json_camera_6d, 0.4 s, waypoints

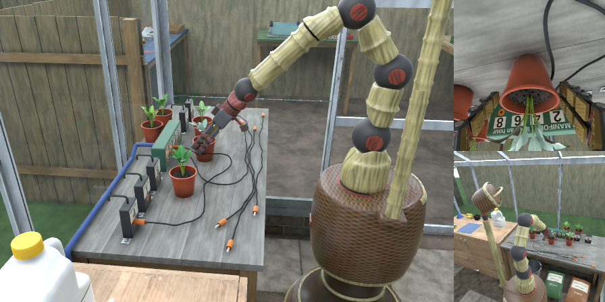R -89 -33 1442, -56 63 53, -32 43 -84, 102. Base. Camera 691, 0 -89 -45
{"arm": {"position": [-0.089, -0.033, 1.442], "rotation": [0.762, 0.646, 0.041, -0.319, 0.430, -0.845], "gripper": 0.102}, "base": [0.000, 0.000, 0.000]}

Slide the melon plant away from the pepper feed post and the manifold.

{"arm": {"position": [-0.042, -0.082, 1.414], "rotation": [0.759, 0.650, 0.036, -0.327, 0.430, -0.842], "gripper": 0.112}, "base": [0.000, 0.000, 0.000]}
